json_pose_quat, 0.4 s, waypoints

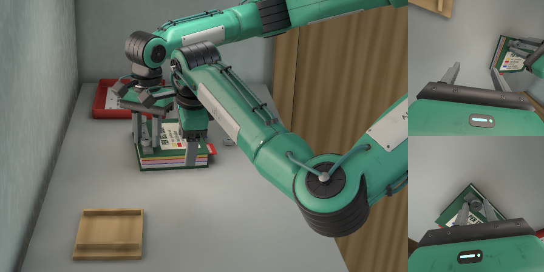R 704 -129 62, 0 0 -100, 93 -37 0, 35. L 605 30 122, 9 -37 -93, 22 -90 38, 75. Base. Camera 538 1274 668, 2 -92 -39, -100 -4 3
{"right": {"position": [0.704, -0.129, 0.062], "rotation": [0.002, 0.826, 0.563, -0.001], "gripper": 0.035}, "left": {"position": [0.605, 0.030, 0.122], "rotation": [0.192, 0.974, 0.115, 0.022], "gripper": 0.075}, "base": [0.000, 0.000, 0.000]}

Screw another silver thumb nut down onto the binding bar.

{"right": {"rotation": [0.002, 0.468, 0.884, 0.002]}, "left": {"rotation": [0.199, 0.973, 0.116, 0.019]}}
